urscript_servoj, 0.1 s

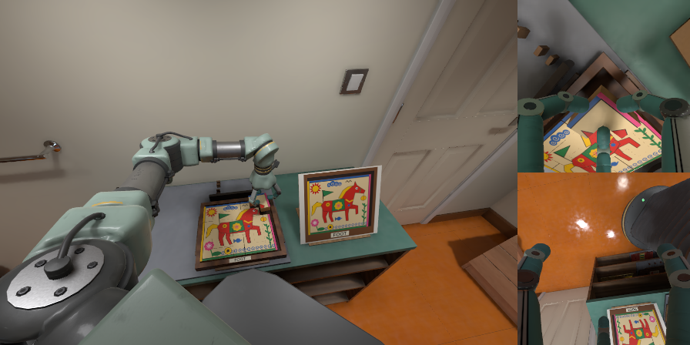R joints 115 85 -83 136 -120 142 90, 266 -383 1098, 0 0 -100, 0 100 0, 142, tips 0 -82 147, 71 41 147, -71 41 147. L joints 72 47 -84 94 -134 101 -48, 511 281 842, 0 0 -100, 43 -90 0, 40, tips 0 26 133, 23 -15 134, -26 -15 134. Torso joints 376. Base. Camera 96 43 1417, 63 39 -68, 52 -85 0
servoj([2.0061, 1.4860, -1.4511, 2.3690, -2.0986, 2.4788, 1.5695]) # right
rq_move(0) # right
set_thumb([0.000, -0.082, 0.147]) # right
set_index([0.071, 0.041, 0.147]) # right
set_middle([-0.071, 0.041, 0.147]) # right
servoj([1.2508, 0.8216, -1.4627, 1.6462, -2.3457, 1.7541, -0.8443]) # left
rq_move(183) # left
set_thumb([0.000, 0.026, 0.133]) # left
set_index([0.023, -0.015, 0.134]) # left
set_middle([-0.026, -0.015, 0.134]) # left
set_torso([0.376])
set_base([0.000, 0.000, 0.0000])

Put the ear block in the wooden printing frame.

servoj([1.2527, 0.8189, -1.4655, 1.6370, -2.3386, 1.7518, -0.8671]) # left
rq_move(210) # left
set_thumb([0.000, 0.019, 0.130]) # left
set_index([0.016, -0.013, 0.131]) # left
set_middle([-0.017, -0.008, 0.128]) # left
set_base([0.000, 0.000, -0.0001])
